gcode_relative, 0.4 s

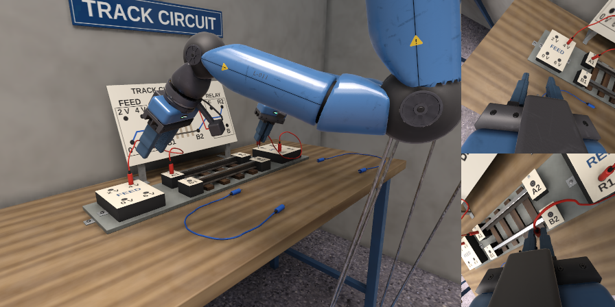R 548 -118 140, 41 12 -90, -35 -90 -27, 12. L 434 344 210, 61 22 -76, 34 -94 0, 38. Base. Camera -102 607 342, 72 -65 -26, -68 -74 -4

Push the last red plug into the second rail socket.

T1 G91 G1 X92.0 Y-21.3 Z6.7 A-20.1 B-17.3 C17.3 S0.0
